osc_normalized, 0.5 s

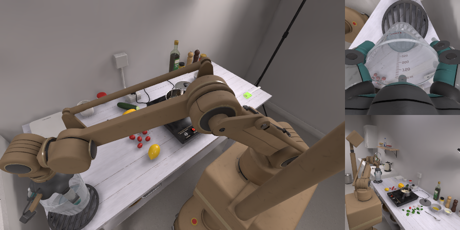R 399 618 183, 2 1 -100, 95 32 2, 108, tips 0 -65 119, 56 32 119, -56 32 119. Camera 56 505 755, 49 -49 -72, -63 -77 9

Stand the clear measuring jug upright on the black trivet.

[-0.014, 0.031, -0.217, 0.000, 0.000, 0.000, -0.41, 0.000, 0.000, 0.000, 0.000, 0.000, 0.000, 0.000, 0.000, 0.000]
